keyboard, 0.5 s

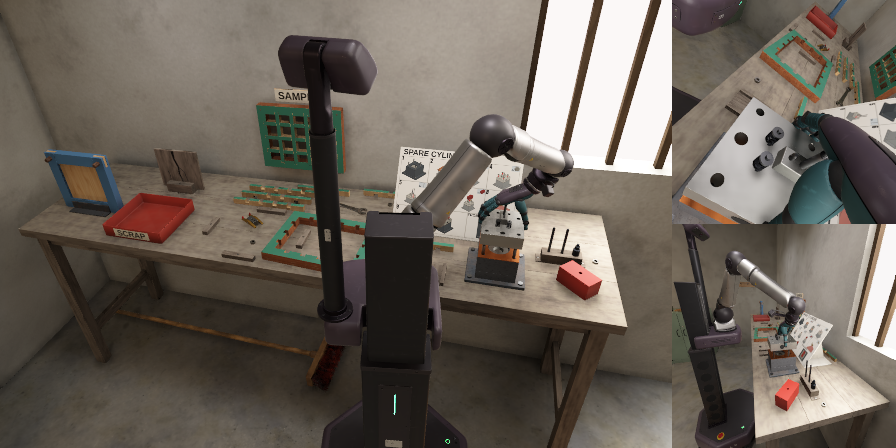R 466 881 1238, -3 100 -5, -96 -1 28, 96, tips 15 -11 122, 21 118 116, 3 117 119, -13 118 115, -28 108 100. Base. Camera 1055, -3 57 82, 100 5 0

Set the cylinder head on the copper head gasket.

> f3
